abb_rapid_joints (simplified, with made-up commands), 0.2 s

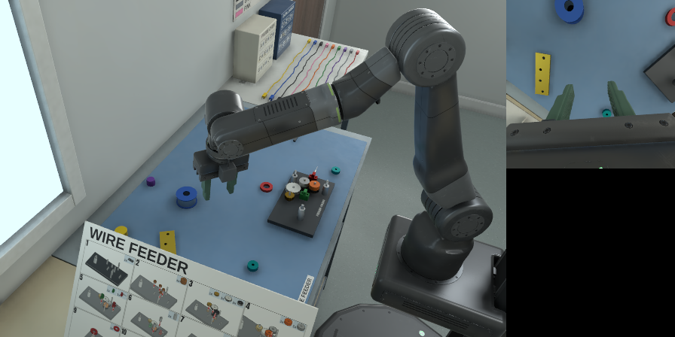R joints -29 35 77 -6 66 72, 569 185 1006, 8 -7 -99, -65 -76 0, 48. Torso joints 440. Base. Camera 253 843 1688, 26 -72 -64, -92 -39 7
MoveAbsJ [-29.2,35.0,76.7,-6.4,66.1,72.3], v10, fine, tool0;
g_MoveTo 48.3;
Set_torso [440.4];
Set_base [0.0,0.0,0.0];

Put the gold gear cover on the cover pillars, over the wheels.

MoveAbsJ [-30.4,42.9,65.1,-3.3,71.0,78.6], v400, fine, tool0;
Set_base [0.1,-0.1,0.0];
